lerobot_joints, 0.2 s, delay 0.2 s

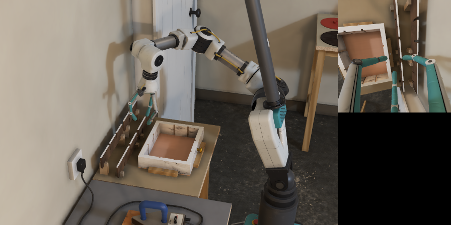R joints 134 11 -92 78 -72 94 -81, 587 100 976, 15 1 -99, 84 -52 12, 54, tips 0 -32 200, 30 17 200, -30 17 200. Torso joints 149. Camera -115 1712 2112, 29 -79 -53, -94 -34 0
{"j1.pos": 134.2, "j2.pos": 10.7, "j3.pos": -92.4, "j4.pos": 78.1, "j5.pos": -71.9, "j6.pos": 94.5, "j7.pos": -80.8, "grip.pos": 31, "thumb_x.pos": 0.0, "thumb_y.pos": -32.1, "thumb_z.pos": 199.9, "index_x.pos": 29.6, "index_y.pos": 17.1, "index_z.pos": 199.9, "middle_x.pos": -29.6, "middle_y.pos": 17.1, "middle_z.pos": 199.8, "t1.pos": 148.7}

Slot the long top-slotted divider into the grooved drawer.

{"j1.pos": 130.4, "j2.pos": -0.3, "j3.pos": -93.2, "j4.pos": 62.1, "j5.pos": -77.6, "j6.pos": 92.0, "j7.pos": -108.0, "grip.pos": 18, "thumb_x.pos": 0.0, "thumb_y.pos": -20.0, "thumb_z.pos": 199.3, "index_x.pos": 18.3, "index_y.pos": 10.5, "index_z.pos": 199.3, "middle_x.pos": -18.2, "middle_y.pos": 10.6, "middle_z.pos": 199.3, "t1.pos": 148.7}
